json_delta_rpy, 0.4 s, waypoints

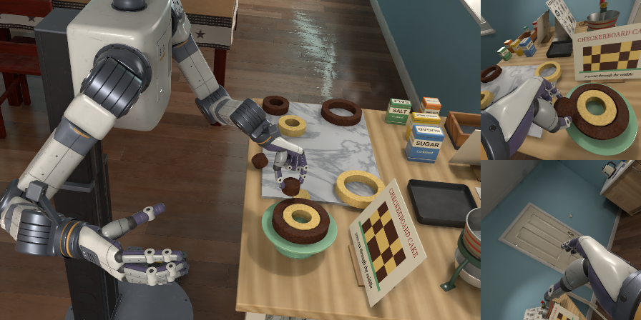R 256 -560 1276, 89 42 17, 43 -90 2, 96, tips 15 -12 123, 21 106 124, 4 106 125, -13 107 122, -28 104 102. L 482 -28 989, 21 -33 -92, -85 -52 0, 27, tips 15 -17 124, 15 -74 125, 6 -44 63, -10 -43 56, -22 -42 51. Base. Camera 383 -1148 1874, -3 80 -60, 99 10 8

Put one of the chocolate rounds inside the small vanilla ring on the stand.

{"right": {"position": {"x": -0.4, "y": 0.0, "z": 0.1}}, "left": {"position": {"x": 23.1, "y": -51.5, "z": -6.1}, "rotation": {"roll": -0.5, "pitch": 0.0, "yaw": -3.4}, "grip": 0.13, "thumb": {"thumb_x": 1.1, "thumb_y": -11.6, "thumb_z": -1.9}, "index": {"index_x": 2.3, "index_y": 11.5, "index_z": -1.8}, "middle": {"middle_x": 0.0, "middle_y": -0.1, "middle_z": 0.0}, "ring": {"ring_x": -0.4, "ring_y": -0.6, "ring_z": -0.3}, "little": {"little_x": 0.7, "little_y": 0.9, "little_z": 0.6}}, "base": {"forward": 0.0, "left": -0.2, "turn_left": 0.0}}
